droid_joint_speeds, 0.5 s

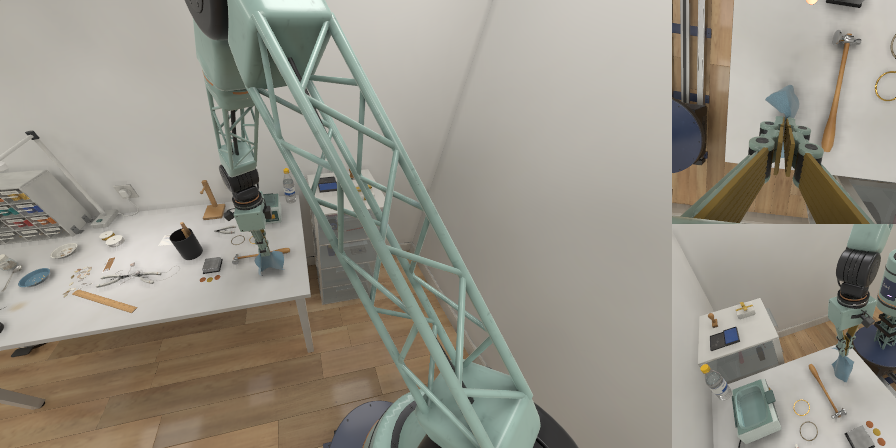R joints -29 42 106 -1 31 120, 690 361 155, 0 -1 -100, 100 0 0, 2. Torso joints 143. Camera 62 194 829, 73 -14 -67, -19 -98 0

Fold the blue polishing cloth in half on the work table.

[0.00, -0.01, -0.01, 0.00, 0.02, 0.00, 1.00, 0.000]
